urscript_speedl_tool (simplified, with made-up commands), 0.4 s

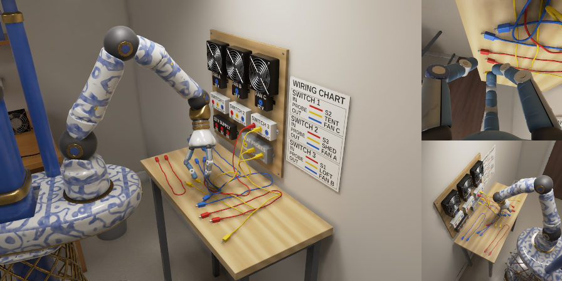R -48 656 1088, 5 89 -45, 100 -4 2, 18, tips 0 -34 147, 8 5 147, -7 3 147. Base. Camera 771, -2 44 90, 100 4 0

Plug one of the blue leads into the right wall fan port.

speedl(in_tool([0.006, -0.044, 0.052, 0.41, -0.01, 0.60]), a=5)
rq_move(225)
set_thumb([0.000, 0.000, 0.000])
set_index([0.000, 0.000, 0.000])
set_middle([0.000, 0.000, 0.000])
set_base([0.000, 0.000, 0.000])
